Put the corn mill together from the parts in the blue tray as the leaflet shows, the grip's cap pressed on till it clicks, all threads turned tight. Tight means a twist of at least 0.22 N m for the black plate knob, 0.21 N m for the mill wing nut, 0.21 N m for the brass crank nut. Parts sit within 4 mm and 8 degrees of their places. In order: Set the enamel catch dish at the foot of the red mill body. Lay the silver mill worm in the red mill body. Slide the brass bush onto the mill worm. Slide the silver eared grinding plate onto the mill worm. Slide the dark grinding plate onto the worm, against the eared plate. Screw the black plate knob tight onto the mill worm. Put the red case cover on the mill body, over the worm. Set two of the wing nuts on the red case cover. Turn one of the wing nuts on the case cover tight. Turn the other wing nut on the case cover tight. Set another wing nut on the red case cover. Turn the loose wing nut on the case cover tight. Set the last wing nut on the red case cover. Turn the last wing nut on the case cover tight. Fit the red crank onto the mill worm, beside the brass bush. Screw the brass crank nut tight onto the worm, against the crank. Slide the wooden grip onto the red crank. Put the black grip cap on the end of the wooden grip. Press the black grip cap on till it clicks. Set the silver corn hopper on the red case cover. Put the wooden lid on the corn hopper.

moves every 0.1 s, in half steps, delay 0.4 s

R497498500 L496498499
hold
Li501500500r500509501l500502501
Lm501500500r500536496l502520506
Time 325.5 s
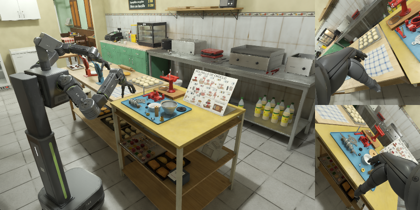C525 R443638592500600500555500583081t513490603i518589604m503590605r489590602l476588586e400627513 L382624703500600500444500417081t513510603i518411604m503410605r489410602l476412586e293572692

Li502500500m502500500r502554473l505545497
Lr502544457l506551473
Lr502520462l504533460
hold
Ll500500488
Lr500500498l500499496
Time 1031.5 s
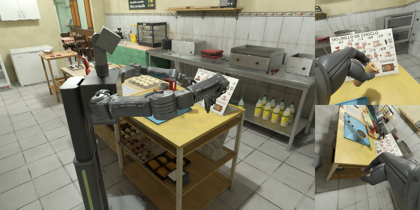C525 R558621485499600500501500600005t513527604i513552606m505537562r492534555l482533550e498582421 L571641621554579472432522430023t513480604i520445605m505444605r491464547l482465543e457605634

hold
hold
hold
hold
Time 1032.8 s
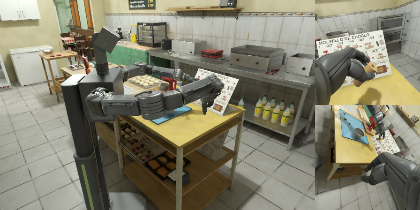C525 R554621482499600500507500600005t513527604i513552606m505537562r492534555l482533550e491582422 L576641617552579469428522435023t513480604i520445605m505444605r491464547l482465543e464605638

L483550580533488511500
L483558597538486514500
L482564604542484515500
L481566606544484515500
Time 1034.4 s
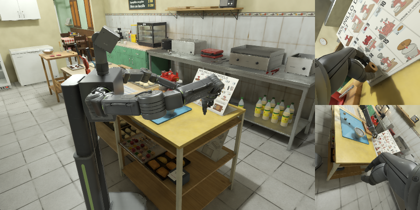C525 R554621482499600500507500600005t513527604i513552606m505537562r492534555l482533550e491582422 L568676672527587542434549443023t513480604i520445605m505444605r491464547l482465543e471616632

hold
L494496499502500500500t501477492
L490494498
L486492498504500501500
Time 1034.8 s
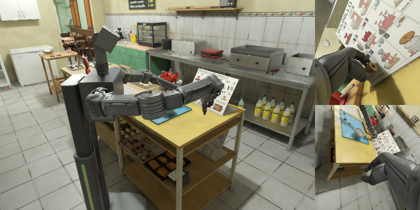C525 R554621482499600500507500600005t513527604i513552606m505537562r492534555l482533550e491582422 L567677674526585545434550444023t513480604i520445605m505444605r491464547l482465543e473618630

L486492498
L486494500502502502500
L487496504
L487496508
L488496510
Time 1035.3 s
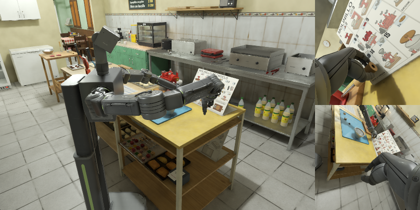C525 R554621482499600500507500600005t513527604i513552606m505537562r492534555l482533550e491582422 L566677675525585546434550444023t512479604i520445605m505444605r491464547l482465543e472617631

L489496508
L489496508
L487496508
L486496510
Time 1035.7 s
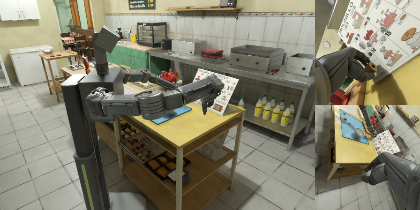C525 R554621482499600500507500600005t513527604i513552606m505537562r492534555l482533550e491582422 L564676676525585547433550445023t512479604i520445605m505444605r491464547l482465543e470617633

L486498510
L488498510
L489498508
L489496508
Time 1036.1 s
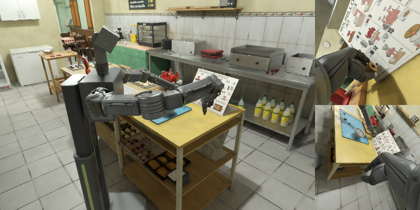C525 R554621482499600500507500600005t513527604i513552606m505537562r492534555l482533550e491582422 L563676678525585547433550445023t512479604i520445605m505444605r491464547l482465543e468616633

L489496508
L488496510
L488496510
L488496510
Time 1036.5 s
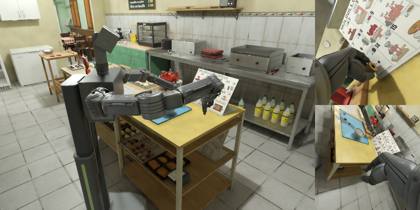C525 R554621482499600500507500600005t513527604i513552606m505537562r492534555l482533550e491582422 L561676680525585547433550445023t512479604i520445605m505444605r491464547l482465543e467616634

L489496508
L489496508
L489496508
L487496508
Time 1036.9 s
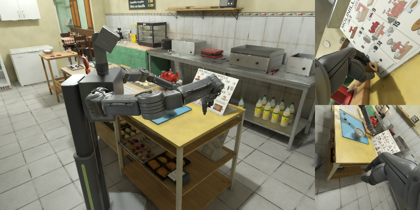C525 R554621482499600500507500600005t513527604i513552606m505537562r492534555l482533550e491582422 L560676681525585547433550445023t512479604i520445605m505444605r491464547l482465543e466616635

L486498510
L486498510
L488498510
L489496508
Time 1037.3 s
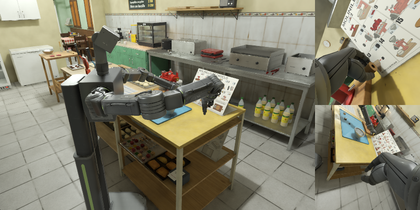C525 R554621482499600500507500600005t513527604i513552606m505537562r492534555l482533550e491582422 L558676683525585547433550445023t512479604i520445605m505444605r491464547l482465543e465616635

L489496508
L489496508
L489496508
L488496510
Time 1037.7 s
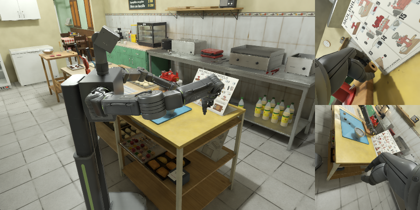C525 R554621482499600500507500600005t513527604i513552606m505537562r492534555l482533550e491582422 L556676685525585547433550445023t512479604i520445605m505444605r491464547l482465543e464615636

L486496510
L486496510
L486496510
L489496508
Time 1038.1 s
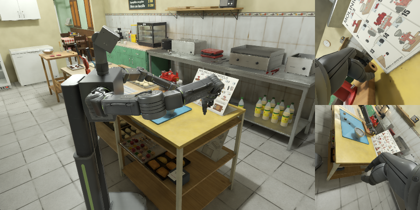C525 R554621482499600500507500600005t513527604i513552606m505537562r492534555l482533550e491582422 L555676687525585547433550445023t512479604i520445605m505444605r491464547l482465543e463615637

L489496508
L489496508
L488498510
L486498510
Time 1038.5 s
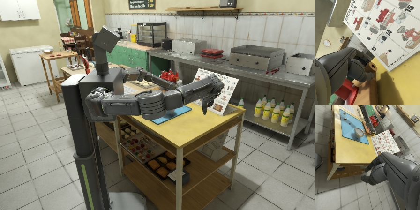C525 R554621482499600500507500600005t513527604i513552606m505537562r492534555l482533550e491582422 L553676689525585547433550445023t512479604i520445605m505444605r491464547l482465543e462615637

L486496510
L487496508t503478493
L489496508
L489498508
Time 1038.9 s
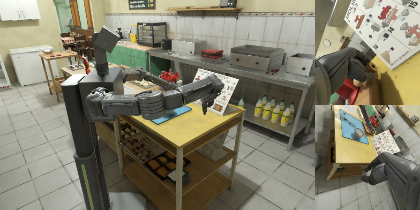C525 R554621482499600500507500600005t513527604i513552606m505537562r492534555l482533550e491582422 L552676691525585547433550445023t512479604i520445605m505444605r491464547l482465543e461615638

L489498508
hold
L494496501
L496496499
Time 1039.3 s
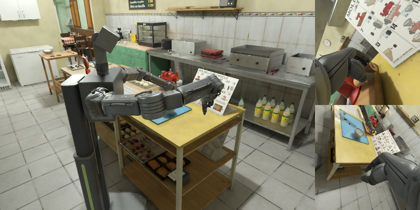C525 R554621482499600500507500600005t513527604i513552606m505537562r492534555l482533550e491582422 L550676693525585547433550445023t513479604i520445605m505444605r491464547l482465543e460615638

hold
hold
L500496500
L504496503
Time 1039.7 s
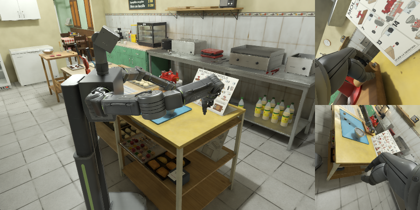C525 R554621482499600500507500600005t513527604i513552606m505537562r492534555l482533550e491582422 L549676694525585547433550445023t513479604i520445605m505444605r491464547l482465543e459614638

L507498505
L507498505
L503496505
Lt501483495i499508498m500508497
L498496500t500494499i500503499m500503499
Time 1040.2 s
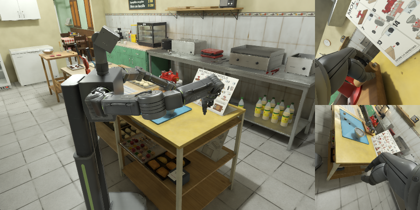C525 R554621482499600500507500600005t513527604i513552606m505537562r492534555l482533550e491582422 L550676695525585547433550445023t513480604i520445605m505444605r491464547l482465543e460615638

Lt500501500i500499500m500499500
Lt500501500
Lt500501500i500498500m500498500
Lt500501500i500497500m500497500
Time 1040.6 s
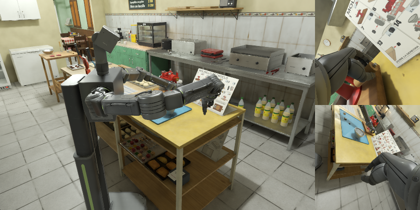C525 R554621482499600500507500600005t513527604i513552606m505537562r492534555l482533550e491582422 L550676696525585547433550445024t513480605i520444605m505444605r491464547l482465543e461615637

Lt500504500i500494500m500494500r500501501l500500501
Lt500508500i500490500m500491500r500502503l501502502
Lt499506500r500501505l501502504
Ll500501503
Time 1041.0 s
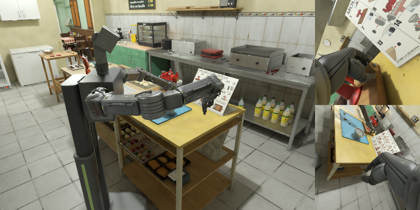C525 R554621482499600500507500600005t513527604i513552606m505537562r492534555l482533550e491582422 L550676696525585547433550445028t513483605i520442605m505441605r491464547l482465543e461615637

Lr500500502l500500502
Lr500500502l500499503
hold
Lr500500502l500500501
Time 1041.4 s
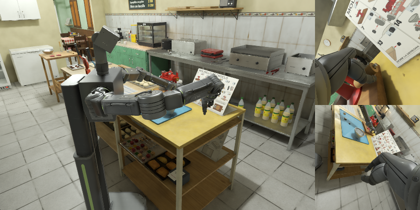C525 R554621482499600500507500600005t513527604i513552606m505537562r492534555l482533550e491582422 L550676696525585547433550445044t513489605i520433605m505433605r491466551l482467546e461615637

Lr500500502l500500501
hold
hold
Lr500500501
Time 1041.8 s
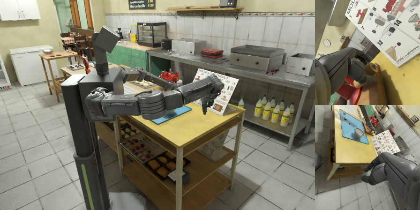C525 R554621482499600500507500600005t513527604i513552606m505537562r492534555l482533550e491582422 L550676696525585547433550445045t512490605i520432605m505432605r491466554l482467549e461615637

L499498496e500514498
Le494524497
Le489532494
Le489534494
Le491536493
Le491540491
Le494542489
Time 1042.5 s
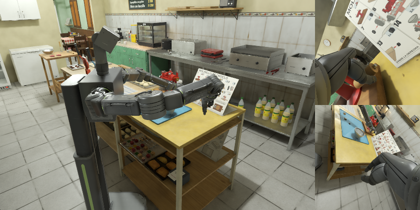C525 R554621482499600500507500600005t513527604i513552606m505537562r492534555l482533550e491582422 L551676695525585547433550445045t512490605i520432605m505432605r491466555l482466549e461617637

Le494546485
L496496499e497546483
Le497550477
Le500550474
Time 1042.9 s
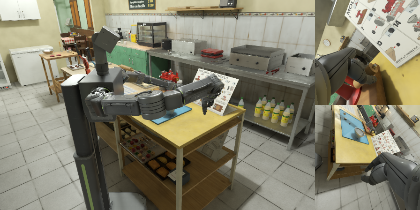C525 R554621482499600500507500600005t513527604i513552606m505537562r492534555l482533550e491582422 L551676695525585547433550445045t512490605i520432605m505432605r491466555l482466549e458624636

Le505552470
Le510552465
L498496500e514552462
Le519548458
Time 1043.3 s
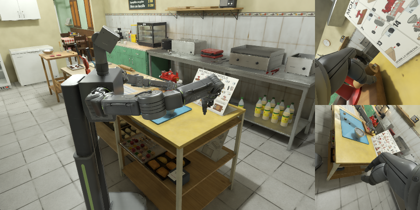C525 R554621482499600500507500600005t513527604i513552606m505537562r492534555l482533550e491582422 L551676695525585546433550445045t512490605i520432605m505432605r491466555l482466549e457629634

L496498499
Le514522476
hold
hold
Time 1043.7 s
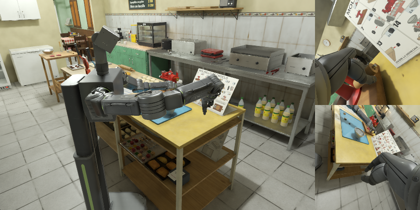C525 R554621482499600500507500600005t513527604i513552606m505537562r492534555l482533550e491582422 L551676695525585546433550445045t512490605i520432605m505432605r491466555l482466549e457638629

hold
hold
L495488493
L490476486
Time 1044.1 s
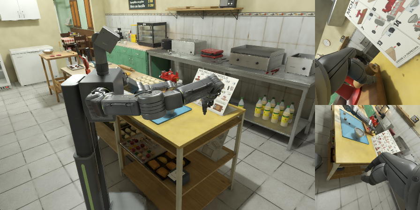C525 R554621482499600500507500600005t513527604i513552606m505537562r492534555l482533550e491582422 L550676696525585546433550445045t512490605i520432605m505432605r491466555l482466549e459642625

L485456477
L479440466500502498500
L467426452497512495500
L455418440495526495500
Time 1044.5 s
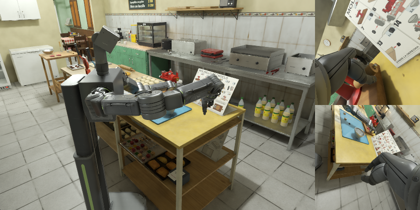C525 R554621482499600500507500600005t513527604i513552606m505537562r492534555l482533550e491582422 L550676695525585547433550445045t512490605i520432605m505432605r491466555l482466549e459643625

L446414429491538493500l501501500
L443414424489544492500
L446414421487548492500l500501501
L446416419487548492500
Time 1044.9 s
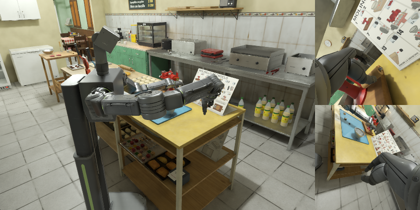C525 R554621482499600500507500600005t513527604i513552606m505537562r492534555l482533550e491582422 L548667691526585546433551446045t512490605i520432605m505432605r491466555l482466549e451643628

L448420419487550492500
L448426421487548490500
L445434423487548490500
L445440425487548490500
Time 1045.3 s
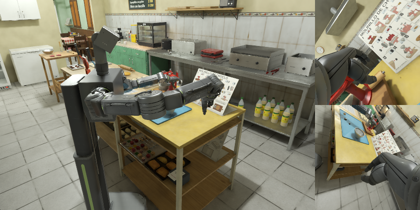C525 R554621482499600500507500600005t513527604i513552606m505537562r492534555l482533550e491582422 L539654680539585535425551459045t512490605i520432605m505432605r491466556l482467550e431637636

L445448425487548490500
L445456425487548490500
L445464425487548490500
L445470425488550488500
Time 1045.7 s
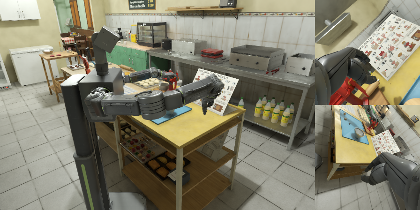C525 R554621482499600500507500600005t513527604i513552606m505537562r492534555l482533550e491582422 L531642666550585517418553477045t512490605i520432605m505432605r491466556l482468550e417628639

L445476425488550488500
L447478427488548488500
L450482431487544490500
L455484440489540492500
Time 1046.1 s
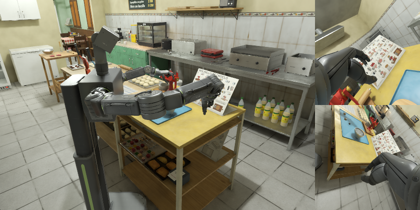C525 R554621482499600500507500600005t513527604i513552606m505537562r492534555l482533550e491582422 L522635653556582497417556496045t512490605i520432605m505432605r491466556l482468550e408627637

L467488454491532494500
L477492468493522495500
L487494482
hold
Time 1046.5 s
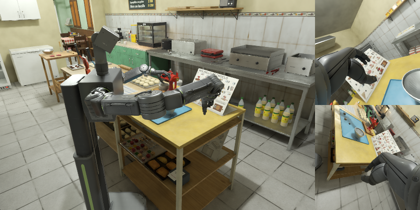C525 R554621482499600500507500600005t513527604i513552606m505537562r492534555l482533550e491582422 L512631639557578474423562515045t512490605i520432605m505432605r491466556l482468550e404636631

hold
L496498497500502500500
hold
hold
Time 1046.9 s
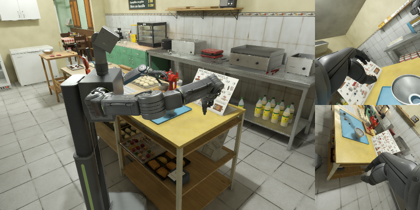C525 R554621482499600500507500600005t513527604i513552606m505537562r492534555l482533550e491582422 L509630634556575465427564522045t512490605i520432605m505432605r491466556l482468550e405638630

hold
B500500503
B500502513
B500504526
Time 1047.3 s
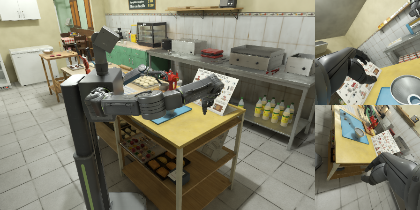C525 R554621482499600500507500600005t513527604i513552606m505537562r492534555l482533550e491582422 L509630634555575464427565522045t512490605i520432605m505432605r491466556l482468550e405638630

B501506539
B501508551
B501510561
B500511568
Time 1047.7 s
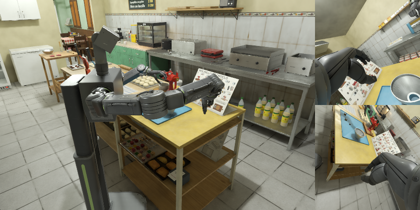C525 R555621485499600500504500600005t513527604i513552606m505537562r492534555l482533550e493582424 L506629636556575466426564521045t512490605i520432605m505432605r491466556l482468550e403638630

B500511572
B501511574
B501511573
B500511569
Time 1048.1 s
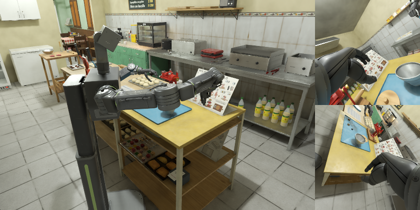C525 R559621513499600500488500599005t513527604i513552606m505537562r492534555l482533550e506582440 L485630654561575475424564508045t512490605i520432605m505432605r491466556l482468550e387638631

B500510562
B501508553
B501506542
B500505530
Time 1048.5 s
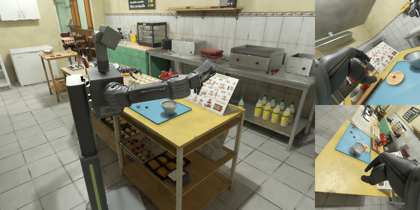C525 R556621551500600500466500594005t513527604i513552606m505537562r492534555l482533550e521582467 L453630672565575489424565491045t512490605i520432605m505432605r491466556l482468550e362638627

B500503516
B502501510
B507503519
B513506533
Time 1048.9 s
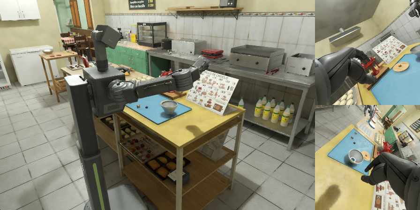C525 R549621577500600499452500588005t513527604i513552606m505537562r492534555l482533550e528582492 L428630680566575500427565479045t512490605i520432605m505432605r491466556l482468550e343638620

B515507539
B513505533
B507503517
hold
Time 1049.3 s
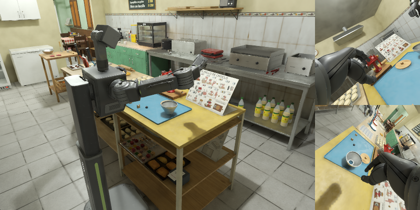C525 R547620584500600500448500585005t513527604i513552606m505537562r492534555l482533550e530582498 L422629681566575503428565476045t512490605i520432605m505432605r491466556l482468550e341638619

hold
hold
hold
hold
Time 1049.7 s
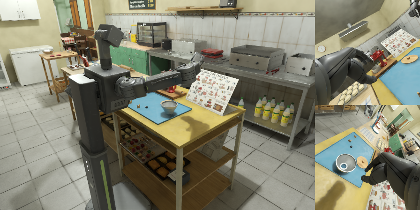C525 R546621601500600499441501581005t513527604i513552606m505537562r492534555l482533550e535582514 L413630689566575508430564470045t512490605i520432605m505432605r491466556l482468550e336638617

hold
hold
hold
hold
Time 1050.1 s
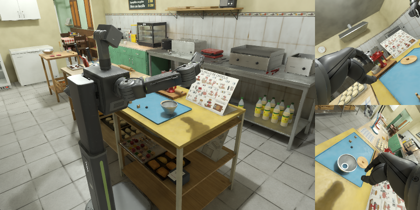C525 R545621599500600499441500581005t513527604i513552606m505537562r492534555l482533550e535582513 L413630687566575508430565471045t512490605i520432605m505432605r491466556l482468550e336638617

hold
hold
hold
R489500496501502502500t500498500i500502500
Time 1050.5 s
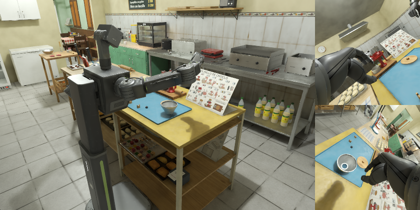C525 R545621599500600500442500581005t513527604i513552606m505537562r492534555l482533550e535582513 L413629687566575508430565471045t512490605i520432605m505432605r491466556l482468550e336638617

R475500493500506503500t500492500i500507500
R453502488501510507500t500490500i500510500
R430506487501516510500
R405508485500522516500
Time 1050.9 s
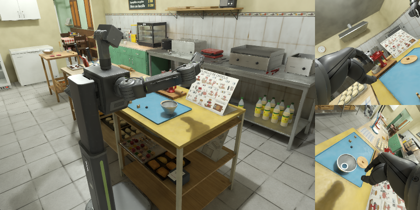C525 R545621600500600499442500581005t513527604i513552606m505537562r492534555l482533550e535582513 L413630687566575508430565471045t512490605i520432605m505432605r491466556l482468550e336638617

R386510483499526517500t500498500e498488449
R374510480499528520500e495482451
R370512479500530521500e493478458
R367512478500530521500
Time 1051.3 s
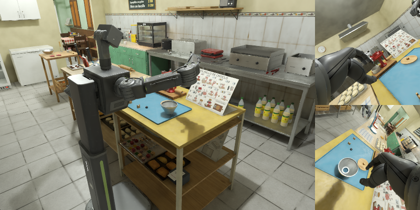C525 R537622598496600500447498585019t512517604i513562606m505537562r492534555l482533550e535582509 L413630687566575508430565471045t512490605i520432605m505432605r491466556l482468550e336638617

R368514480500530521500
R368520486501532523500
R373526494501534523500e485450513
R381534506501536526500e477434544
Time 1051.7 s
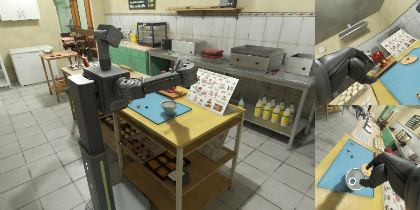C525 R516624596486599501462494592021t512516604i513563606m505537562r492534555l482533550e535579501 L413630687566575508430565471045t512490605i520432605m505432605r491466556l482468550e336638617

R393542517501538526500e477438565
R407554531500536527500e495490579
R421564543500536527500e515562587
R439574561501538528500e528616587
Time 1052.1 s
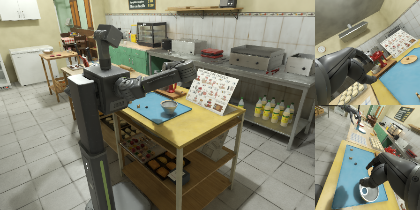C525 R492628595474596506485490598021t512516604i513563606m505537562r492534555l482533550e532570501 L413629687566575508430565471045t512490605i520432605m505432605r491466556l482468550e336638617

R458578577502540527500e526642584
R479584588504540526500e510642584
R492586594504538523500e501640577
R502590597503538521500e487628570
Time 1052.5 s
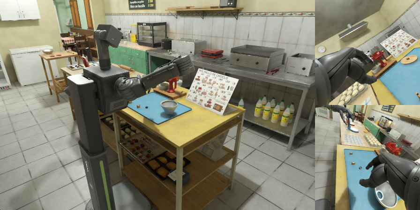C525 R478638602462592511507491599021t512516604i513563606m505537562r492534555l482533550e533575515 L413630687566575508430565471045t512490605i520432605m505432605r491466556l482468550e336638617

R508592597502536520500e476624566
R511592597502536520500e468620560
R512590593500534518500e461612556
R511584586502532517500e457598551
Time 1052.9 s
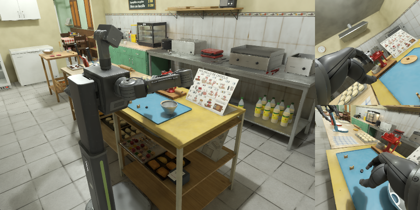C525 R475652618452586520528493596021t512516604i513563606m505537562r492534555l482533550e534596528 L413630687565575508430565470045t512490605i520432605m505432605r491466556l482468550e336638617

R511574576502528514500e456584544
R509556559501522510500
R507540539501516507500
R507522520
